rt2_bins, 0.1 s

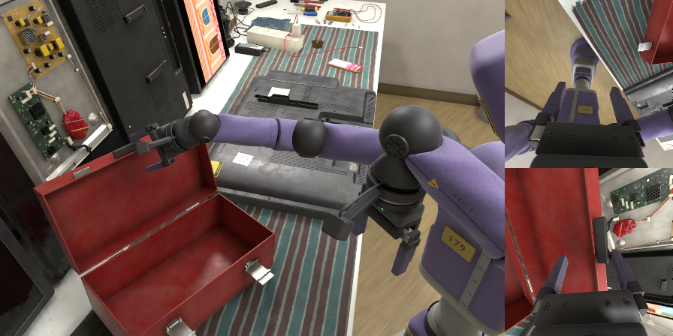R 497 -548 326, 58 -61 -54, 16 -57 81, 68. L 329 -13 456, 0 0 -100, 0 -100 0, 68. Camera 668 237 890, -39 -68 -62, -87 49 1

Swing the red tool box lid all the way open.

0 124 142 134 128 128 128 1 127 128 128 128 128 128 0
